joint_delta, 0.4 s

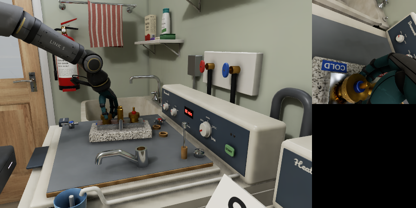R joints 17 20 38 103 1 34 -28, 491 168 93, -10 -9 -99, 73 67 -13, 31, tips 2 20 103, 20 65 105, 5 62 105. Torso joints 579. Base. Camera 414 -615 335, 31 92 -25, 95 -32 0

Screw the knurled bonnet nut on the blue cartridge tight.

R497500501501498504499518t512489501i500505500m500507500 B500500500
